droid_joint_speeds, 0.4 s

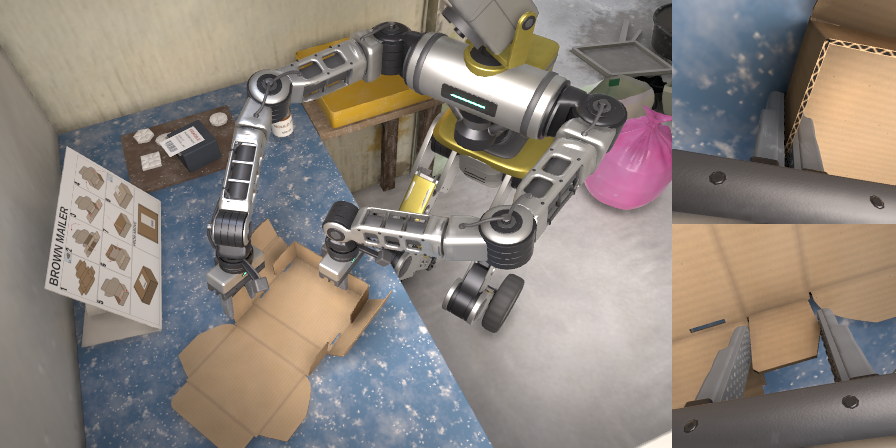R joints 93 24 -112 57 98 -65 -59, 620 -206 45, 19 0 -98, 98 1 19, 52. L joints 84 0 -100 73 -94 78 -12, 444 -68 14, 3 0 -100, 100 5 3, 3. Torso joints 255. Base. Camera 887 305 975, -46 -40 -79, -60 80 -5

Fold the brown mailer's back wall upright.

[0.23, 0.46, -0.27, 1.14, -0.98, 0.63, 1.10, 0.57, 0.00, 0.00, 0.00, 0.00, 0.00, 0.00, 0.00, 1.00, 0.000, 0.000, 0.000, 0.000]
